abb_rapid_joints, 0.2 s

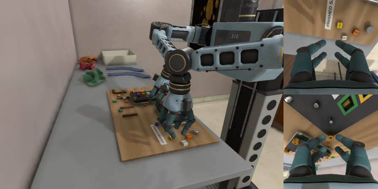R joints 97 18 -109 109 -105 86 -137, 433 -56 61, 28 -24 -93, 64 76 0, 23, tips 18 -19 131, 19 20 131, -19 19 131, -19 -19 131. L joints 103 53 -110 105 -85 79 -121, 472 233 92, 0 0 -100, -99 -16 0, 22, tips 19 19 131, 19 -19 131, -19 -19 131, -19 19 131. Torso joints 649. Base. Camera 693 629 403, -25 -89 -39, -96 27 0
T_ROB_R: MoveAbsJ [97.3,17.5,-109.3,108.6,-105.3,86.1,-136.9], vmax, fine, tool0;
T_ROB_R: g_MoveTo 22.8;
T_ROB_R: Set_thumb [18.4,-19.4,131.1];
T_ROB_R: Set_index [18.6,19.6,131.2];
T_ROB_R: Set_middle [-18.6,19.3,131.3];
T_ROB_R: Set_ring [-18.6,-19.1,131.1];
T_ROB_L: MoveAbsJ [103.4,53.5,-110.3,104.7,-84.9,78.7,-121.5], vmax, fine, tool0;
T_ROB_L: g_MoveTo 21.6;
T_ROB_L: Set_thumb [18.6,18.7,131.2];
T_ROB_L: Set_index [18.6,-19.1,131.1];
T_ROB_L: Set_middle [-18.6,-18.8,130.9];
T_ROB_L: Set_ring [-18.6,18.8,131.1];
Set_torso [648.5];
Set_base [0.0,0.0,0.0];

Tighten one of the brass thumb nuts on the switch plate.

T_ROB_R: MoveAbsJ [99.5,23.1,-111.6,115.8,-111.6,76.4,-160.6], vmax, fine, tool0;
T_ROB_R: g_MoveTo 23.0;
T_ROB_R: Set_index [18.6,20.2,131.2];
T_ROB_R: Set_middle [-18.6,18.7,131.7];
T_ROB_R: Set_ring [-18.6,-18.4,130.9];
T_ROB_L: g_MoveTo 21.5;
T_ROB_L: Set_thumb [18.6,19.3,131.2];
T_ROB_L: Set_index [18.6,-18.9,130.7];
T_ROB_L: Set_middle [-18.6,-19.2,131.0];
T_ROB_L: Set_ring [-18.6,18.4,131.0];
Set_base [0.0,-0.1,0.0];
